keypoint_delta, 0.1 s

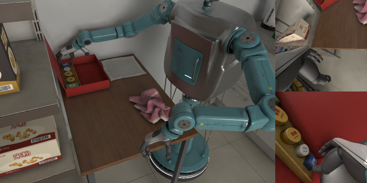R -444 752 1217, -32 91 25, -89 -21 -40, 45, tips 15 17 124, 21 76 125, 4 77 126. L 104 695 476, 19 97 -17, 94 -23 -23, 56, tips 15 -11 124, 21 -82 126, 4 -82 126. Base. Camera 827, 3 63 77, 100 -4 0

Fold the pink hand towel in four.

R516477490508502498500502493t500499500i500501500m500501500 L500500500504499499496501501t500500500i500499500m500499500 B500500500
